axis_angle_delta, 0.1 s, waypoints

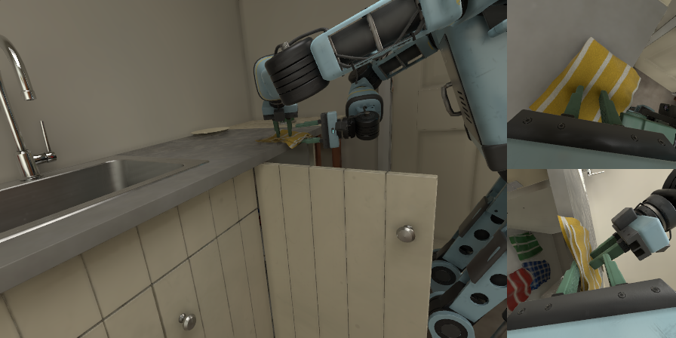R 489 -11 925, 97 23 -5, 4 1 100, 42. L 552 -17 929, 16 -45 -88, -95 -31 -1, 30. Base. Camera 144 819 1064, 53 -80 -26, -85 -52 -12

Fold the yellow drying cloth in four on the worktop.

right position: 0.0 0.0 -0.1; gripper: 2.5
left position: 0.0 0.0 -0.2; rotation: 0.62 0.75 -0.22 0.2; gripper: 3.0
base: 0.0 0.0 0.0
